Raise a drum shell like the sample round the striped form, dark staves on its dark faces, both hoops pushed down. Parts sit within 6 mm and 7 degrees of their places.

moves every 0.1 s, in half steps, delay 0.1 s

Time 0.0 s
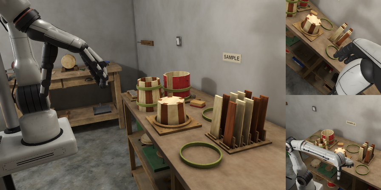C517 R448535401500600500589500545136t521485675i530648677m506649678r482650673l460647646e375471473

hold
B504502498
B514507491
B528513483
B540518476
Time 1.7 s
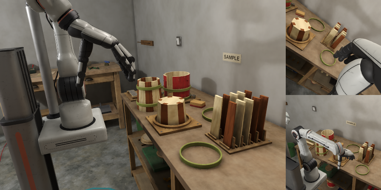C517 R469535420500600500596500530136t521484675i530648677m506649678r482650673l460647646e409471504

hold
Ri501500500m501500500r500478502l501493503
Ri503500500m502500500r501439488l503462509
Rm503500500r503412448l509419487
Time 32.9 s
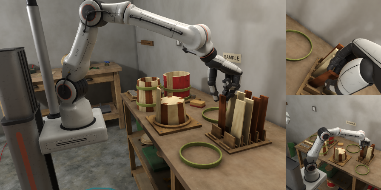C517 R581573465500600500596500529018t522547677i534587678m509586678r486557594l470556584e455480475

Rt500505500i500495500m500494500
Rt500505500i500495500m500494500
Rt500505500i500495500m500494500
Rt500500499i500495500m499499499
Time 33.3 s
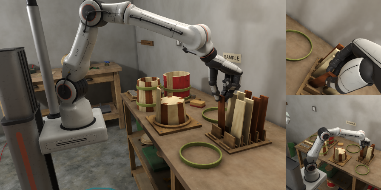C517 R581573465500600500596500529007t522552677i534581678m510579679r486557594l470556584e455480475

Rt500503499i500499500m499497499
Rt500509497i499498499m499495497r500500499l500500499
Rt501515496i499497498m500493497r500500496l500500496
R498496500t501517495i499494498m500492497l501501496
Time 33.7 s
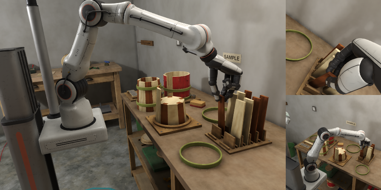C517 R581573465500600500596500529006t522552677i534580678m509578678r486557593l470556584e455480475

R498478500i499494498r500500496l501501496
R496458500m499492496r500500496l501501497
R494434500r500500496l501501497
R490424498500502500500r500501496l500501497
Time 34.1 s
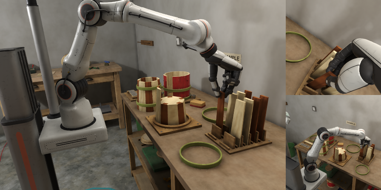C517 R580567465500600500596500529004t522554677i534580678m509578679r486557587l470557579e454479475

R470446497498504500500i498493497r500501496l500501497
R450476498498506502500
R458492513500512502500r499501496l500501497
R475496527500518502500
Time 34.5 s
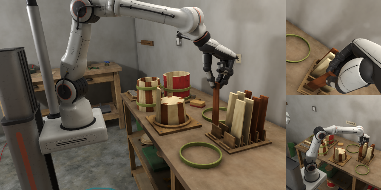C517 R573558465500600500597500525004t521554677i533580678m509578679r486558583l470558575e446475477

R489500536500518502500
R493500536500518500500r500502498l500501499
R493500534500518500500
R493500532498516502500
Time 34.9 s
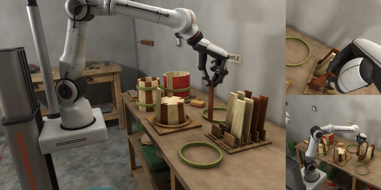C517 R571558472500600500599500511004t521554677i533580678m509578679r486559580l469560573e440473481

R495498530498516502500
R495498530500516500500
R495500532500514500500
R495500532500514500500
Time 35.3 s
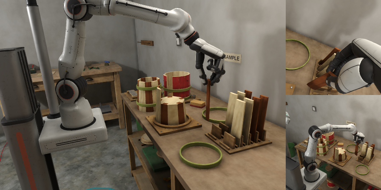C517 R570558479499600500600501499004t521554677i533580678m509578679r486560580l469560573e438472483

R495498530500516500500
R493498528500516500500
R493500530500516502500
R495500532498518502500
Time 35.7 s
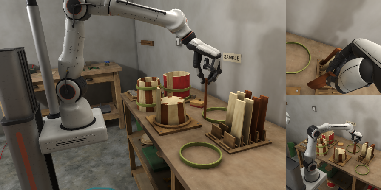C517 R569558486499600501599501486004t521554677i533580678m509578679r486560580l469560573e436472485

R495500534498518500500
R493500536500518500500
R493500536500518500500
R495500538500520500500
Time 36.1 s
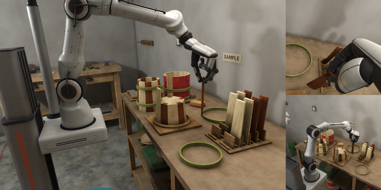C517 R568559493498600500596502473004t521554677i533580678m509578679r486560580l469560573e436472488

R493500544500522502500
R492500546500524502500
R490502552500528502500
R490502556500530502500
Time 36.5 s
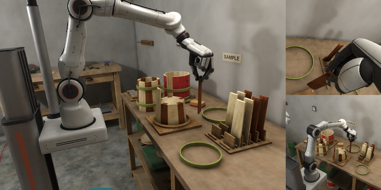C517 R567559503498600501590502456004t521554677i533580678m509578679r486560580l469560573e437472491

R488504564500534502500
R486504568502536502500
R484506569502538502500
R480504569502538502500
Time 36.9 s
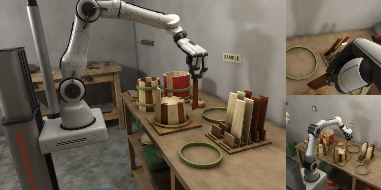C517 R564560517498600502575503433004t521554677i533580678m509578679r486560580l469560573e443474496

R474504565500538502500
R466504563502538502500
R456506561502540502500t500514495r499501499
R446506556502542504500
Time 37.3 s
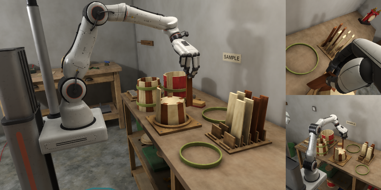C517 R558561532499600504552504414004t521554677i533580678m509578679r486560580l469560573e449478504

R434508552502544504500
R425506544504546502500
R421506533504544502500
R425506522504540504500
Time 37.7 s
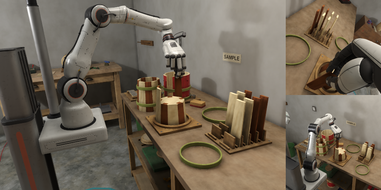C517 R544563543501600505519505402004t521554677i533580678m509578678r485561579l469560573e450480511

R444506508502530504500
R462504493502520504500
R477504461
R486504436502504504500
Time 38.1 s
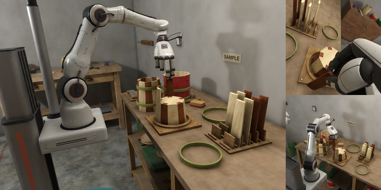C517 R533564544502600506499506400004t521553677i533580678m509578678r485561579l469560573e447480512

R492504440
R493502460
R497500482
hold
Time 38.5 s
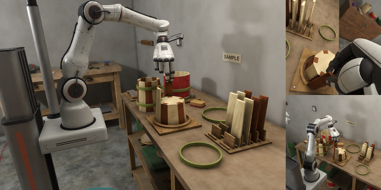C517 R532565533500600507498507400004t521553677i533580678m509578678r485561579l469560573e444477506

hold
hold
R498498498
R498498496
R498498494
